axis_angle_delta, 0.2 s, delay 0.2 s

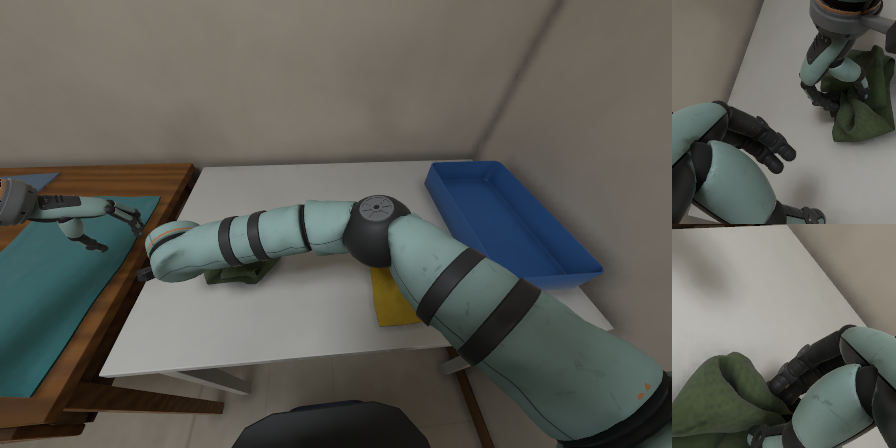R 496 218 40, 4 1 -100, 100 7 4, 28, tips 13 17 105, 17 58 105, 4 58 106. L 474 362 154, 0 -1 -100, -64 77 0, 41, tips 13 -12 105, 18 -66 106, 3 -66 105. Base. Head -6 37. Camera 186 -5 494, 65 -8 -76, -10 -100 2

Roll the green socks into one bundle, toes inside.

right position: 0.0 0.0 0.0; gripper: 1.3; thumb: -0.1 0.8 0.0; index: 0.0 -0.8 0.0; middle: 0.0 -1.0 0.0
left position: 0.0 0.0 0.0; gripper: 4.1; thumb: 0.0 0.1 0.0; index: 0.0 0.0 0.0; middle: 0.0 0.0 0.0
base: 0.0 0.0 0.0
